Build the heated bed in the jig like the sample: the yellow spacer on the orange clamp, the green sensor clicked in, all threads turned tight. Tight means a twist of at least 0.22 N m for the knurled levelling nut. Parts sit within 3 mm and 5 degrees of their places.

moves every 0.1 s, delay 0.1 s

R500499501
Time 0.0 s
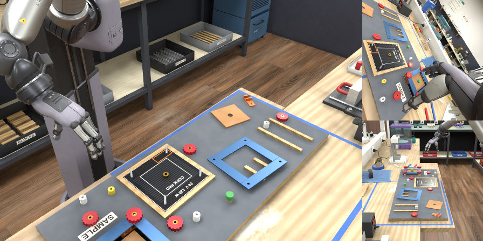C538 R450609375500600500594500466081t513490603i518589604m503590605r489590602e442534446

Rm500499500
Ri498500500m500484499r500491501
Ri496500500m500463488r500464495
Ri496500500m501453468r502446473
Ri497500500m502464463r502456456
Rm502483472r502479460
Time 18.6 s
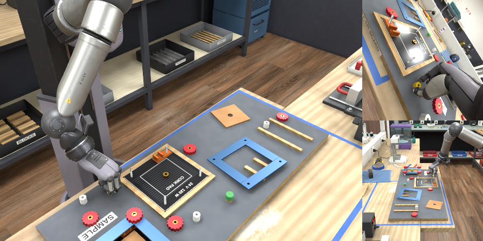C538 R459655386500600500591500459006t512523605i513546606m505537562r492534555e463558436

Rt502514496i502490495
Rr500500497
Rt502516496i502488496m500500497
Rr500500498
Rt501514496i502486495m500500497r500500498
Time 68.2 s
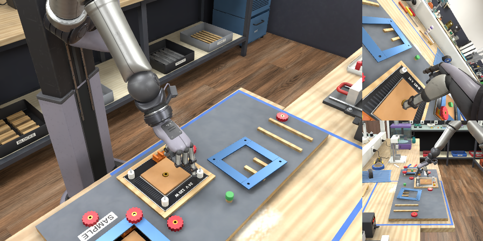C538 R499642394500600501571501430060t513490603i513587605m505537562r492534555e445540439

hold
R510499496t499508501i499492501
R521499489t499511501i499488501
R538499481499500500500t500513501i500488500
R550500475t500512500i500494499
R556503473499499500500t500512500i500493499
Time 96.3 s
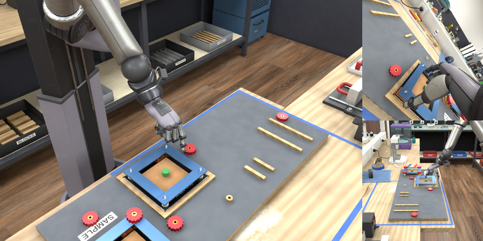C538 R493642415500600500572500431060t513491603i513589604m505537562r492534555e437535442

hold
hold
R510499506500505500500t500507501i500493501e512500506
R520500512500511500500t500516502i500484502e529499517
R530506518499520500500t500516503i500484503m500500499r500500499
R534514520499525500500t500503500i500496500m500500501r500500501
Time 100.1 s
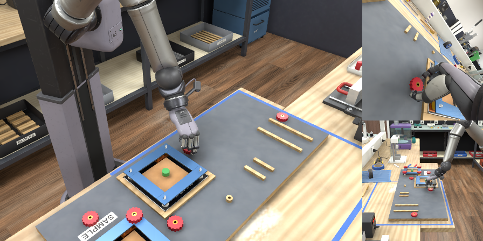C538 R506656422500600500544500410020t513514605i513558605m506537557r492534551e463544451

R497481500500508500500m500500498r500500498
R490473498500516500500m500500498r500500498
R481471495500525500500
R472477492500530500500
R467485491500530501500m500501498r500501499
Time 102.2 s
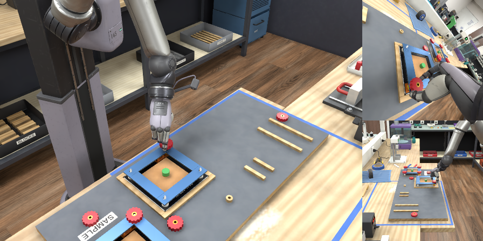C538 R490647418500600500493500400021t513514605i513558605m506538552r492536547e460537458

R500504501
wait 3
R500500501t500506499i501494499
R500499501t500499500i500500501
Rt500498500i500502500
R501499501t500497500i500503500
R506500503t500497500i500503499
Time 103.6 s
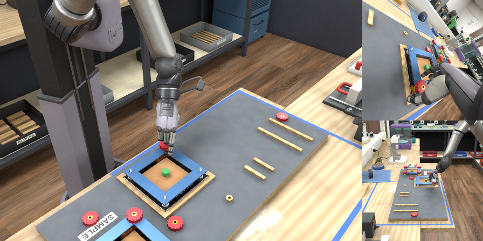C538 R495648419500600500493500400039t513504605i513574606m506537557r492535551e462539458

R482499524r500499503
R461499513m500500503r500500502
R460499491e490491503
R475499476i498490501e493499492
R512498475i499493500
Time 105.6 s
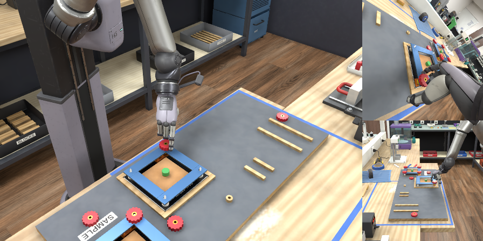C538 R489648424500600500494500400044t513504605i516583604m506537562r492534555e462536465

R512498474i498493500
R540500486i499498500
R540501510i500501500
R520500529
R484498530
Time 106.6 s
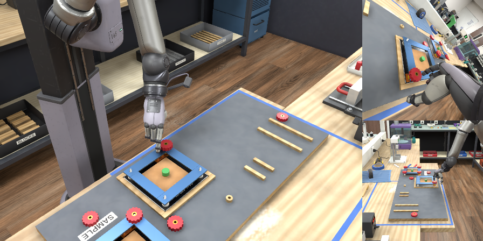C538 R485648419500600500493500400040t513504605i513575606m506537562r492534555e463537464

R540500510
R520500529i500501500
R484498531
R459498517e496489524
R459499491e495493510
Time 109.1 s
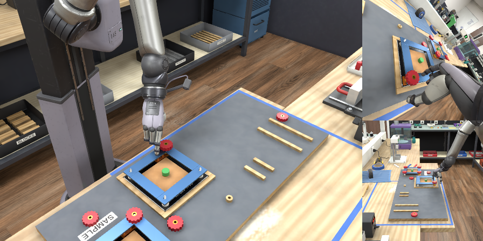C538 R488648417500600500493500400039t513504605i513574605m506537562r492534555e466539467

R519500529i500501500
R484499531e501493526
R459498517e500492532
R459499491e500496516
R475499475i498491501e500502494
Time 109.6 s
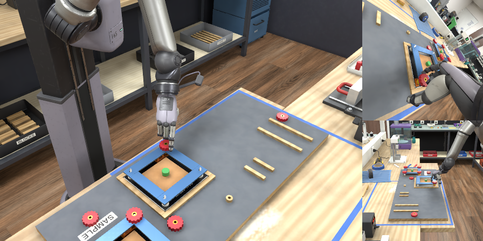C538 R487649423500600500494500400042t513504605i514579605m506537562r492534555e467538474

R512498474i499494501
R539500483i500499500
R537500496i499500500
R518500504
R502499506
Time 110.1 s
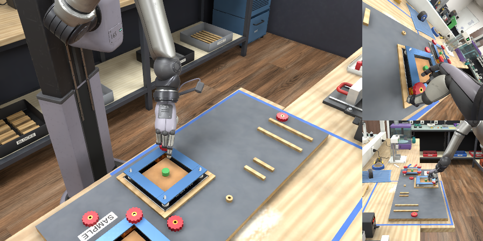C538 R495649417500600500493500400039t513504605i513574606m506537562r492534555e467540466

hold
hold
hold
hold
hold
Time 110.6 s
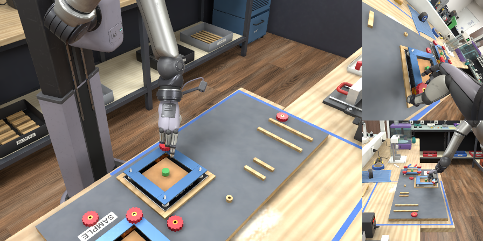C538 R495649418500600500493500400039t513504605i512574606m506537562r492534555e467540466

R503498515
R502498527
R483498528e499493527
R461499515e497491524
R460499491e494494503
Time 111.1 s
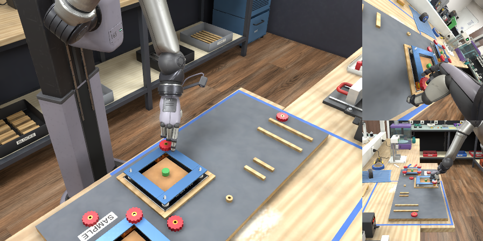C538 R493648425501600500494500400042t513504605i515579605m506537562r492534555e467538474

R475499475i498491501e495499483
R512498474i499493500
R539500485i499498500
R540501510i499500500
R520500529
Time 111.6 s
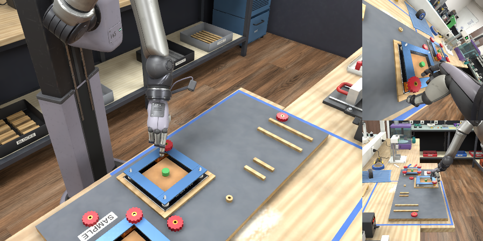C538 R495648418500600500493500400039t513504605i512574605m506537562r492534555e466540465

R484499531
R459498517e499492531
R459499492e500496516
R474499475i497491501e501502496
R512498474500500500500i498493501
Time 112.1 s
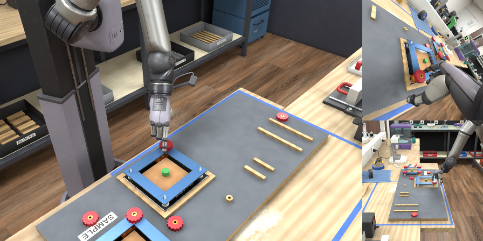C538 R486648423500600500494500400041t513504605i513577605m506537562r492534555e466538473

R539500485i500499500
R540500509
R520499529
R484498531e501494527
R459498518e497491526
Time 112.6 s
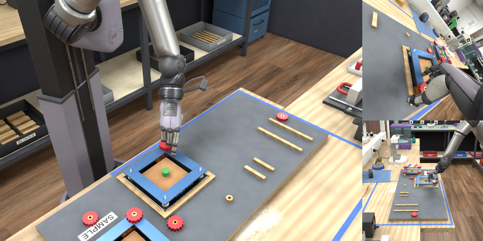C538 R496648423500600500494500400039t513504605i513574605m506537562r492534555e467539471

R459499491e494494504
R475500475i496491501
R511499474i497492501
R539500485i499498500
R540500510
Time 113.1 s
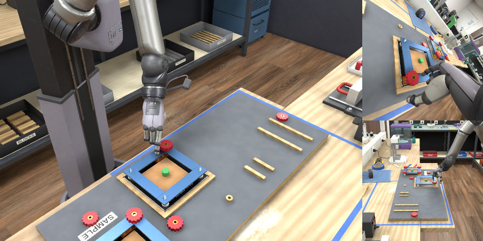C538 R491648417500600500494500400039t513504605i512573606m506537562r492534555e466539466

R520499529i500501500
R484499531e501493526
R459498517e499492531
R459499491e500496515
R475500475i497491501e500502494
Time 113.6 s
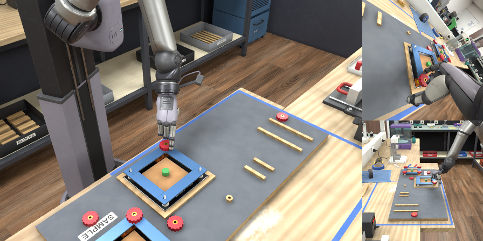C538 R489648424500600500494500400044t513504605i515584605m506537562r492534555e466538474

R512498474i499493500
R539500485i500498500
R539500509
R519499529i500501500
R484498531e501493527
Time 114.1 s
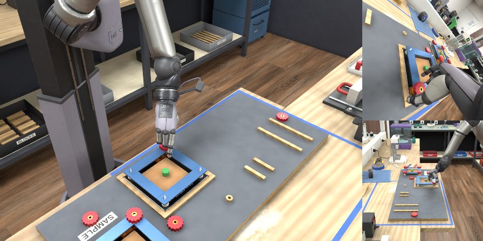C538 R496648421500600500494500400039t513504605i513574606m506537562r492534555e467540468

R459498518e497491526
R459499491e494494504
R475500475i496491501
R512499474i498493501
R539500485i499498500
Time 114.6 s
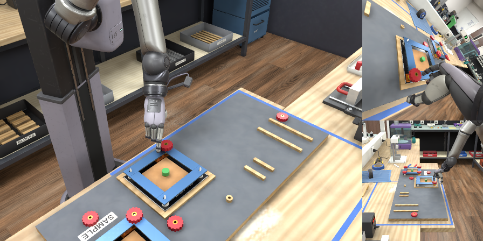C538 R485648420500600500494500400040t513504605i513575605m506537562r492534555e465538469

R539500510
R520499529i500501500
R484499531e501493526
R459499517e499492530
R459499491e500496515
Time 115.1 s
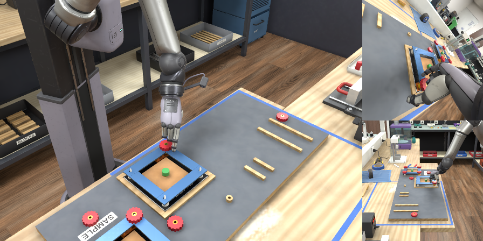C538 R494648425500600500494500400042t513504605i515579605m506537562r492534555e466538472

R475499475i497490501e500501494
R512498474i498493500
R539500485i500498500
R539501509i500501500
R519499529
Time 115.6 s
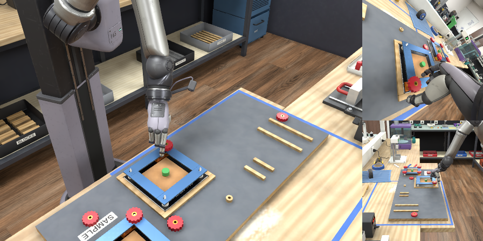C538 R493648417500600500494500400039t513504605i513573605m506537562r492534555e467540466

R484498531i500501500e500494527
R459498518e496491526
R460499491e494494503
R475500475i496490501
R512498474
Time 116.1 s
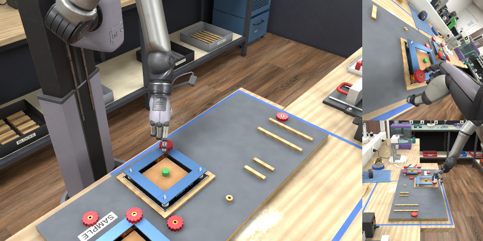C538 R486648423500600500494500400041t513504605i513577605m506537562r492534555e465538471

R539500485i500498500
R540500510
R520499529i500501500
R484499531
R459498517e499492530
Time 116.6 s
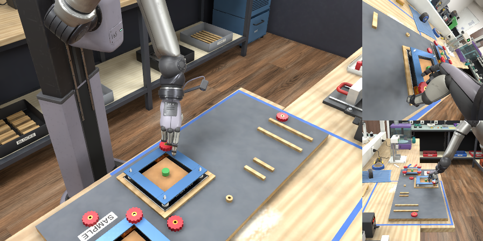C538 R495648424500600500494500400040t513504605i513575606m506537562r492534555e466539469

R459499491e499496515
R474500475i496490501e501502495
R512498474i498493500
R539500485i499498500
R540500509i500501500
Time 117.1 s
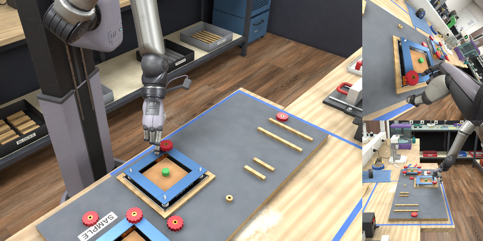C538 R488648418500600500494500400039t513504605i513573605m506537562r492534555e466539467

R519500529
R484498531e500494527
R459498517e496491526
R460499491e493494503
R475500475i496490501e494499483
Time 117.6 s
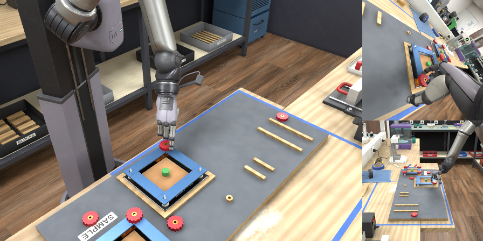C538 R487649424500600500494500400042t513504605i514580605m506537562r492534555e466538473

R512498474i498493500e498504473
R538500483i499498500e503509474
R537500496e504507484
R518500504i500501500e502503496
Re501500502
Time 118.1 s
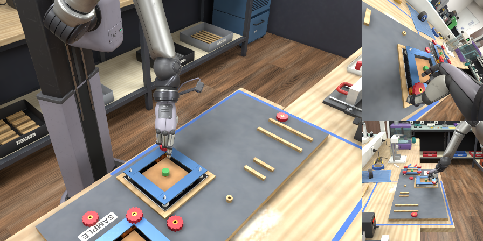C538 R496649417500600500494500400039t513504605i512574605m506537562r492534555e466540464

R498498504
hold
hold
hold
R503500515
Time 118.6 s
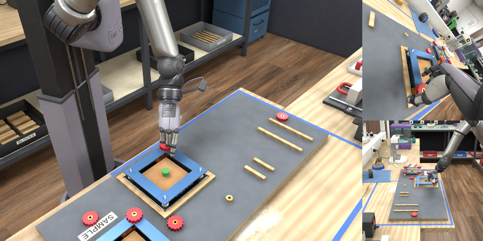C538 R495648418500600500494500400039t513504605i512574605m506537562r492534555e466540465

R501500527
R481500527
R461500515e499493529
R460500491e500497515
R475499476i497491501e501502495
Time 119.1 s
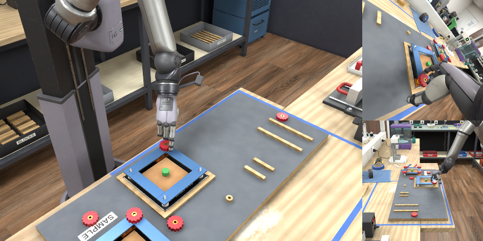C538 R489649424500600500494500400044t513504605i515583604m506537562r492534555e467538473

R512498474i499493501
R539500485500501500500i500499500
R539501509
R519500529
R484498531e500494527
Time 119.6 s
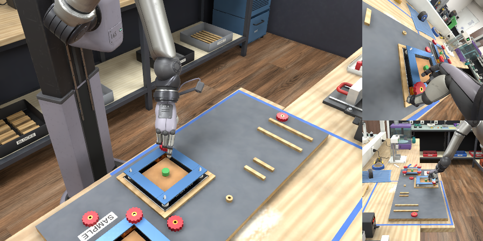C538 R496649421500600500493500400041t513504605i512578605m506537562r492534555e467540468

R460498518e496491526
R460499492e494494503
R476499475i497490501e495499483
R512498474i499494501
R539500485i500499500
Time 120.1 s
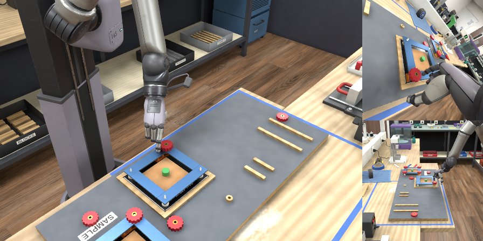C538 R485648420501600500493500400040t513504605i513575605m506537562r492534555e466538468

R540500510
R520499529
R484499530e500493526
R459498517e499492531
R459499492e500497516
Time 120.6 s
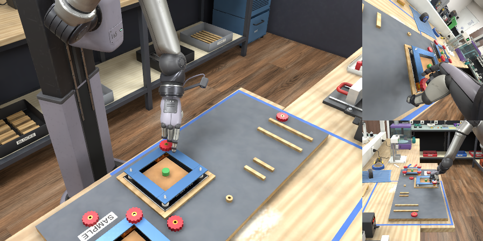C538 R493649425501600500494500400042t513504605i515579605m506537562r492534555e467538472

R475499476i497491501e501502495
R512499474i498494501
R539500485i499498500
R540500509i499500500
R520499529i500501500
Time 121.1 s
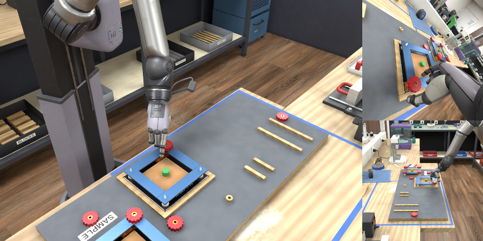C538 R495649418500600500493500400039t513504605i512574605m506537562r492534555e467540467

R484498531e500494527
R459498518e496491526
R459499492e494494504
R476500475i497490501e495499484
R512499473i499494501
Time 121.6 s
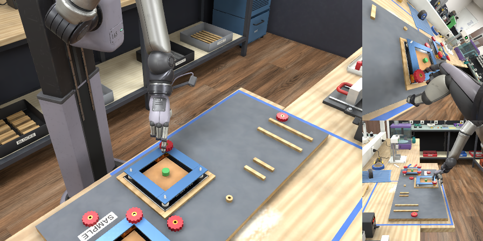C538 R486649423500600500493500400041t513504605i513577605m506537562r492534555e466538471

R539500485i500498500
R539500510
R520499529i500501500
R484498530i500501500e501493526
R460498518e499492532
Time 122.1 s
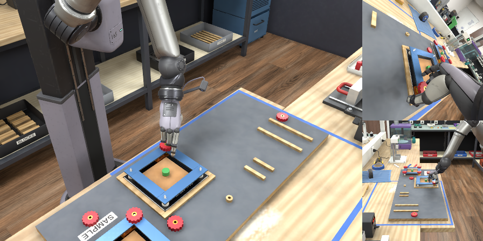C538 R495649424500600500493500400040t513504605i513576605m506537562r492534555e467539469

R460499492e500497516
R476499476i497490501e501502494
R512498474i499494500
R539500485i500499500
R539501509
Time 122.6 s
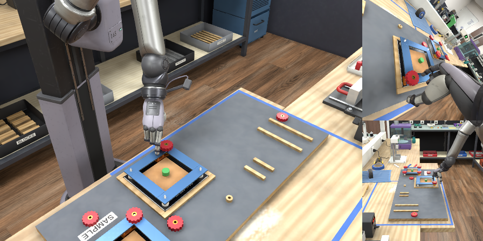C538 R488648418500600500493500400039t513504605i513573605m506537562r492534555e467540468

R519500529
R484498531e500494528
R461497519e496491527
R460499492i500498500e494494504
R476499475i497489501e495499484
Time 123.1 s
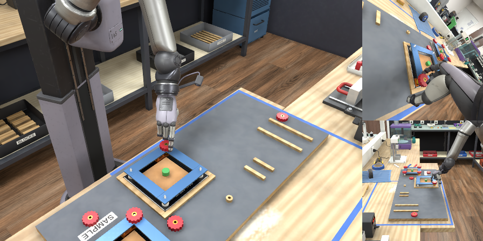C538 R489649424500600500494500400044t513504605i515583604m506537562r492534555e467538474

R512499474i498493501
R538500485i499499500
R539500510
R519499529
R484498530
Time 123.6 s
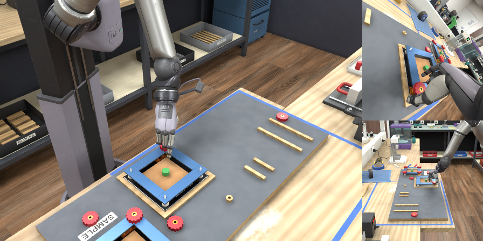C538 R496649419500600500493500400040t513504605i512575605m506537562r492534555e467540467

R460498517e499493532
R460499492e500497517
R476499476i498490501e501502496
R512498474i499494501
R539500485i500499500
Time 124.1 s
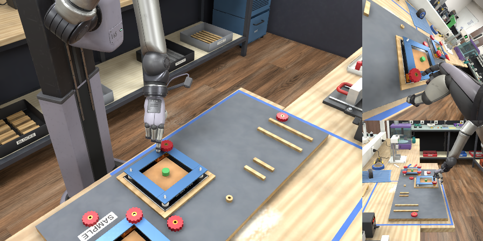C538 R485648420500600500493500400039t513504605i513574605m506537562r492534555e467539471

R539501509
R519500529
R484498531i500501500e501494528
R460498518e497491527
R460499492e495494505
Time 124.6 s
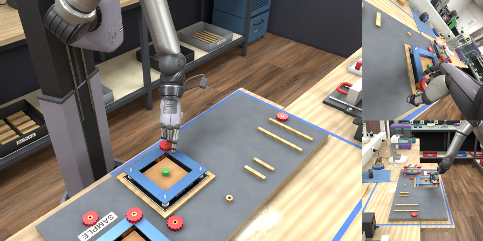C538 R493648425501600500494500400042t513504605i515580605m506537562r492534555e467539474

R475500475i497490501
R511498474i498493501
R537500483i499498500
R529500497i500501500
R504500506i500501500
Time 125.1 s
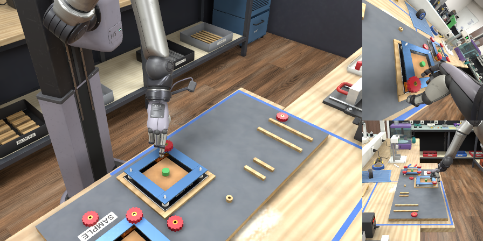C538 R493649417500600500493500400039t513504605i512573606m506537562r492534555e467540465

R488498508i500501500
R487498506
hold
hold
hold
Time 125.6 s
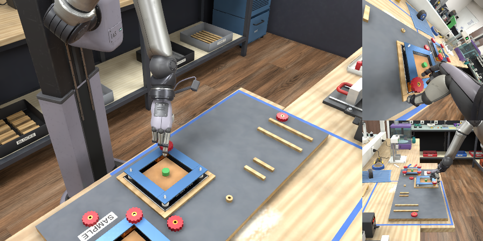C538 R490649419500600500493500400039t513504605i512575606m506537562r492534555e466539468

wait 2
Rt500503500i500496500
R500498502
Rt500503500i500496500
Rt500503500i500496500
Rt500503500i500496500
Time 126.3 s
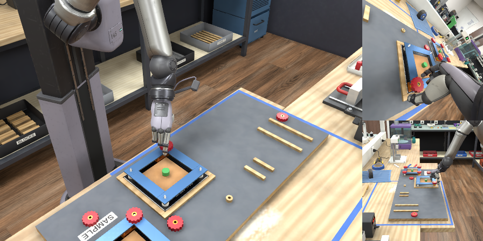C538 R490648419500600500493500400034t513507605i513570606m506537562r492534555e466539468

Rt500503500i500496500
Rt500503500i500495500
Rt500504500i500495500
R500500500500503500500t500504500i500494500
R500500500500510500500t500504500i500494500
R500500500500517500500t500504500i500497500
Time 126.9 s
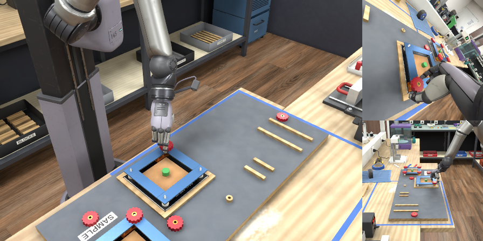C538 R490648419500600500489500401024t513513605i513562606m506537562r492534555e466539467

R500500501500521500500t500504500i500500499
R500500502500523501500t500505500e501505488
R499500502500523501500t500503499i500495499
R500499502500522500500t501510498i502487498m500500498r500500499
R500499501500522500500t501515497i502481496m500500497r500500497
